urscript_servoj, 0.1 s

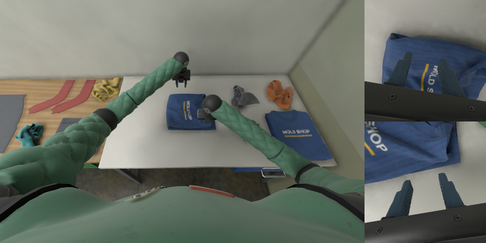R joints 18 34 -46 120 30 -99 54, 587 -138 939, 18 0 -98, 0 -100 0, 43. L joints 45 15 -53 80 39 -94 46, 856 6 960, 11 0 -99, -1 -100 0, 43. Torso joints 930. Base. Head 0 58. Camera 134 -2 1674, 52 0 -85, 0 -100 0
servoj([0.3222, 0.5984, -0.7953, 2.0970, 0.5161, -1.7217, 0.9341]) # right
rq_move(155) # right
servoj([0.7915, 0.2559, -0.9285, 1.3907, 0.6723, -1.6489, 0.7960]) # left
rq_move(155) # left
set_torso([0.930])
set_base([0.000, 0.000, 0.0000])
set_head([0.0006, 1.0129])

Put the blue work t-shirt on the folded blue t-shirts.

servoj([0.3770, 0.5051, -0.8302, 2.0301, 0.5499, -1.7992, 0.9547]) # right
rq_move(149) # right
servoj([0.7919, 0.2588, -0.9145, 1.3595, 0.7185, -1.6832, 0.7692]) # left
rq_move(149) # left
set_base([0.000, 0.000, 0.0003])
set_head([0.0019, 1.0126])
